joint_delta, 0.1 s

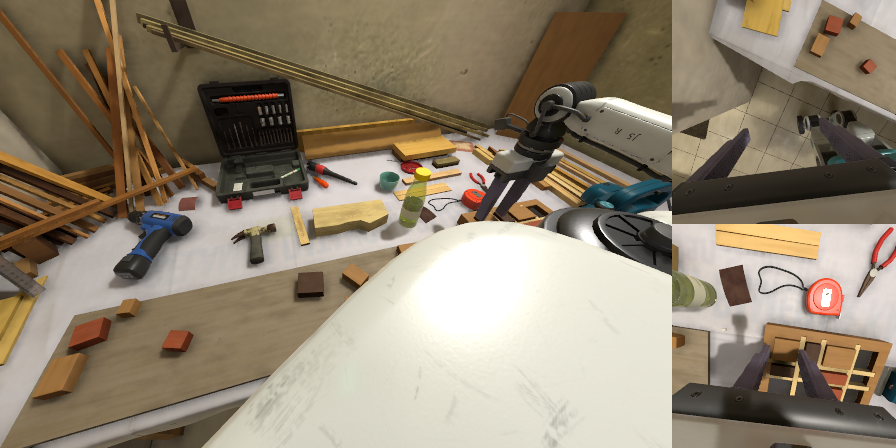R joints 91 130 -87 103 -90 94 5, 123 -644 71, -1 0 -100, -53 -85 0, 52. L joints 115 74 -83 120 113 -112 51, 330 330 226, 0 0 -100, 0 -100 0, 128. Torso joints 360. Base. Camera 125 -59 461, 48 -51 -71, -73 -68 0

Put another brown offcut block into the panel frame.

R510499508542501516468500 L499501499501499501500500 T501 B500500500
